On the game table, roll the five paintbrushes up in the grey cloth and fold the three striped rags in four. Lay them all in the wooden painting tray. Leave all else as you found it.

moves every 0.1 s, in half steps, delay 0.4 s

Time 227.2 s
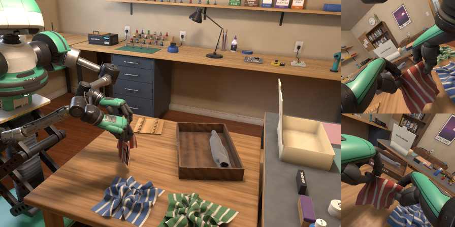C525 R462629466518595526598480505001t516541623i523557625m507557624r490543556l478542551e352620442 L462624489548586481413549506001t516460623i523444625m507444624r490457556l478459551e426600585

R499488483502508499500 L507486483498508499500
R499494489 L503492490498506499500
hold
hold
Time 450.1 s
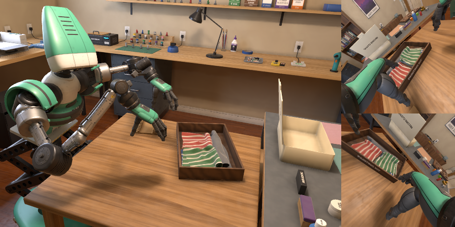C525 R485624467497600502600503501096t515488623i521605624m504607626r487607622l472601604e408630429 L500622533511599490413514547096t515512623i524396625m506394625r490460566l479461560e455600630

hold
hold
hold
Rm501500500r500492501l500501500
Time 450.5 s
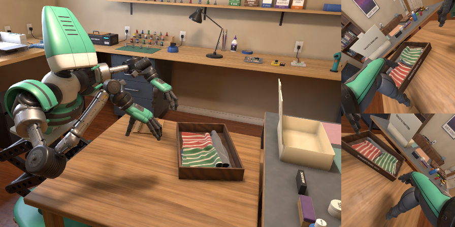C525 R481622464500600504600500500096t515488623i521605624m504607626r487607622l472601604e405630426 L500622533511599490413514547096t515512623i524396625m506394625r490460566l479461560e455600630

Ri502501500r500459495l502479506
Rm502500500r502436468l506448495
Rr503448448l507440468
Rr502476455l504463452
Rl502489465
Rr500500495
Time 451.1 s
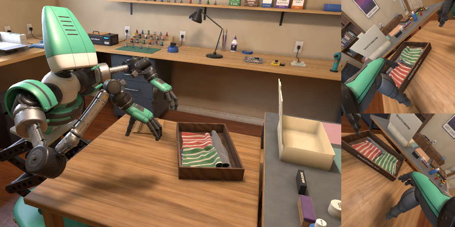C525 R481622464500600503600500500096t515488623i521605624m504607626r487601623l472601604e405630427 L500622533511599490413514547096t515512623i524396625m506394625r490460566l479461560e455600630

Rt500501500i501499500r500501495l500501495
R506500502t500506502i501493501m500494500
R516502503501500498500t500511502i500489501m500488500
R530506505499500496500t500514501i500492499
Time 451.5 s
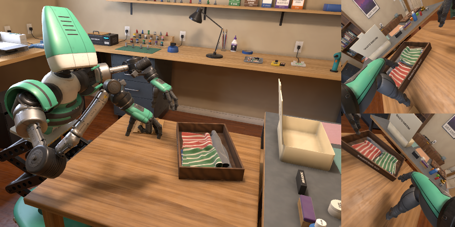C525 R481622464500600503600500500096t515488623i523605624m506607626r490540572l479538569e405630427 L500622533511599490413514547096t515512623i524396625m506394625r490460566l479461560e455600630

R538508505500498494500m501489499
R548508508500498492500i500494499m501489500
R554510507500498492500i500489500m500488500
R560512509498498491500t500502498i500488500m500488500
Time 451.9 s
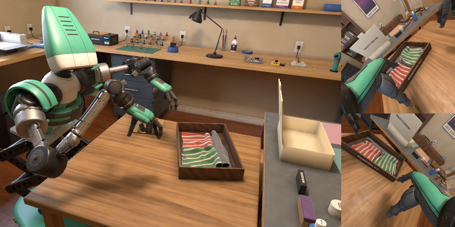C525 R483622465500600504600500500091t515493624i524596627m506601626r490540566l478539560e406630427 L500622533511599490413514547096t515512623i524396625m506394625r490460566l479461560e455600630

R560514509498498491500t500508499i500495500m500495500
R562512510500498492500t500511500i500495500m500495500
R562512510501498490500t500501500i500498500m500498500
R562512510499498489500t500506500i500493500m500494499r500500498l501500498
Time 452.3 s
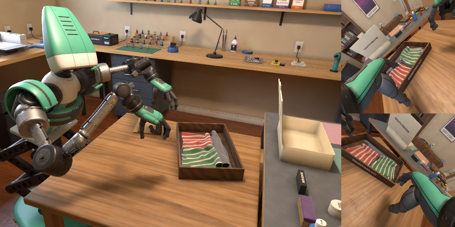C525 R492624466505600504600495502067t515504625i523587625m507586626r490540566l478539560e410631430 L500622533511599490413514547096t515512623i524396625m506394625r490460566l479461560e455600630

R562512510499500489500t500504500i500499500m500499500r500499500l501500500
R562512510499498489500r500500501
R562512510501498490500t500504500i500499500m500499500r500500501
R562512508500498492500t500501500i500501500m500501500
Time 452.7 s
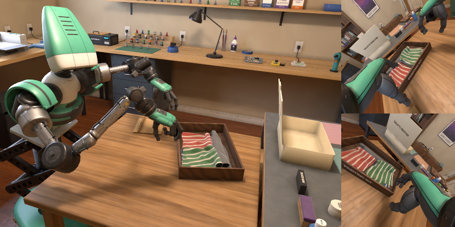C525 R506627468510599504599490503051t515512624i523579625m506578625r490540566l478539560e415631435 L500622533511599490413514547096t515512623i524396625m506394625r490460566l479461560e455600630

R562512508498498491500
R562512508499498489500i500501500
R562512510499500489500
R562512510501500490500
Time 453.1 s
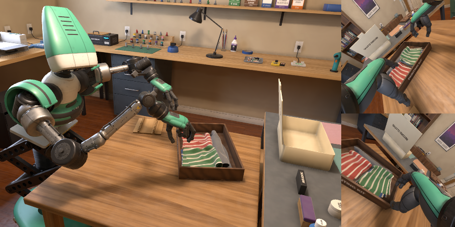C525 R518629470516599503599484505046t515516624i524577625m506577625r490540566l479539560e420631441 L500622533511599490413514547096t515512623i524396625m506394625r490460566l479461560e455600630

R560516509501498490500
R558524507498498491500
R557528506498500491500
R553534505500500494500
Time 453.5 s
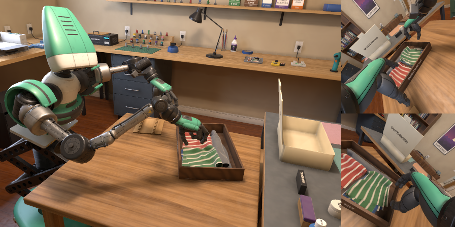C525 R533632472522597503597478506046t515517624i524577625m506577625r490540566l479539560e426629447 L500622533511599490413514547096t515512623i524396625m506394625r490460566l479461560e455600630

R547536503500498494500
R541536504500498494500
R537534502500500494500
R533530501
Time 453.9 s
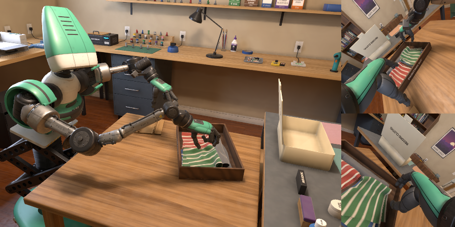C525 R545637473527596503596473507046t515517624i524577625m506577625r490540566l479539560e431626455 L500622533511599490413514547096t515512623i524396625m506394625r490460566l479461560e455600630

R529530502499500498500
R520526502
R512524501
R506520500
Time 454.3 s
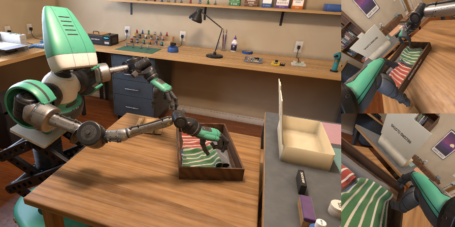C525 R555645474530595504595469508046t515517624i524577625m506577625r490540566l479539560e435623463 L500622533511599490413514547096t515512623i524396625m506394625r490460566l479461560e455600630

R502518501
R500510500499500502500
R498504499
hold
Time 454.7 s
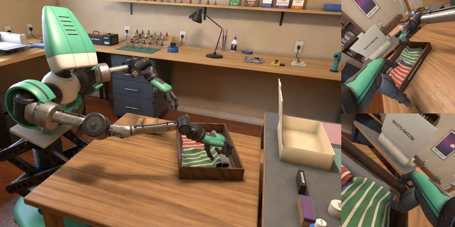C525 R559650475531595503595469509046t515517624i524577625m506577625r490540566l479539560e438618470 L500622533511599490413514547096t515512623i524396625m506394625r490460566l479461560e455600630

hold
hold
R500504500
R498510499
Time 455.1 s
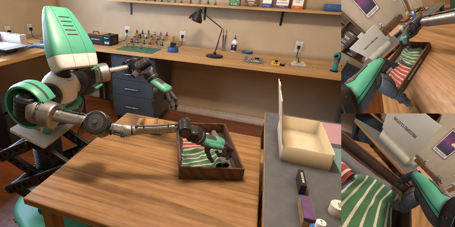C525 R560654475530595503595469509046t515517624i524577625m506577625r490540566l479539560e438617472 L500622533511599490413514547096t515512623i524396625m506394625r490460566l479461560e455600630

R498514499
R498516499
R498516501501500498500
R498514501
R498510499
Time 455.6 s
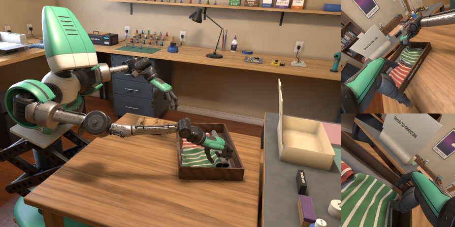C525 R559655475530595503595470509046t515517624i524577625m506577625r490540566l479539560e438617472 L500622533511599490413514547096t515512623i524396625m506394625r490460566l479461560e455600630

R498508499
hold
hold
hold
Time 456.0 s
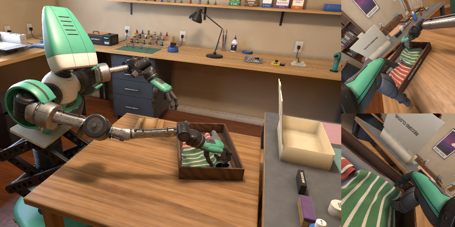C525 R559658475531595503595469509046t515517624i524577625m506577625r490540566l479539560e437620471 L500622533511599490413514547096t515512623i524396625m506394625r490460566l479461560e455600630

R500498500t500503500i500497500m500497500
Rt500509500i500491500m500492500
R499500502t500512500i500488500m500488500
Rt500511500i500489500m500488500
Rt500503499i500498499m500498499r500500499l500500499
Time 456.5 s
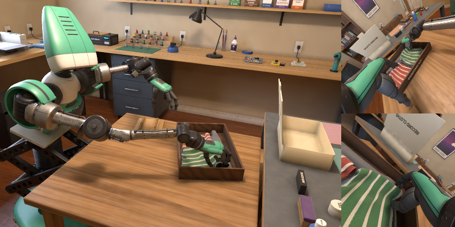C525 R559659475531595503595469509046t515517624i524577625m506577625r490540566l479539560e437621471 L500622533511599490413514547096t515512623i524396625m506394625r490460566l479461560e455600630

Rt500508498i500496499m500497499r500500497l500500497
Rt500508498i500496499m500497499
Rr500500497l501500497
R498500499r500500497l501501498
